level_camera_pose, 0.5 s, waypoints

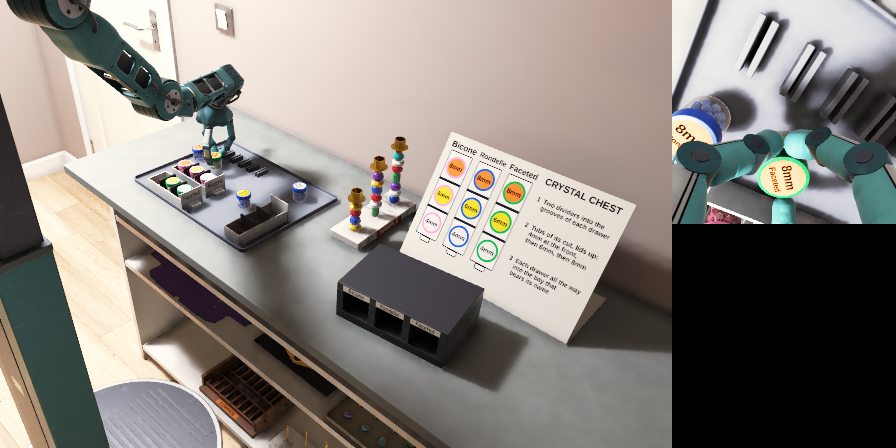R -307 834 1541, 0 100 0, 74 0 -68, 33, tips 0 -10 152, 8 5 152, -47 27 153. Base. Camera 1728, 2 57 82, 100 -3 0
R423709635500600500574500432033t500500500i500500500m500500500 B500500500

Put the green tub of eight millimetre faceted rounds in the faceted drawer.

R423709635500600500573500431025i501500500m511493500
